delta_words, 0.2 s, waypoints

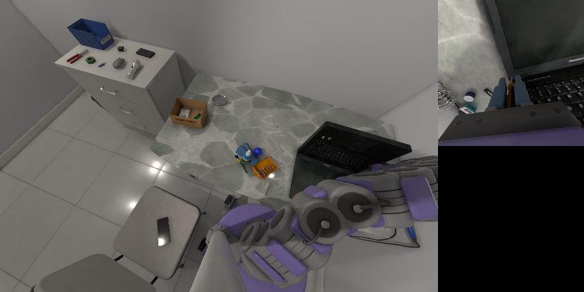R 748 737 202, 8 98 19, -90 -1 44, 19. Base. Camera 796, 0 89 45, 100 0 0

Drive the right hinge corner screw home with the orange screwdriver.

R right 4 down 3 near 1 tipnear 2 ccw 21 tipright 4 close 19
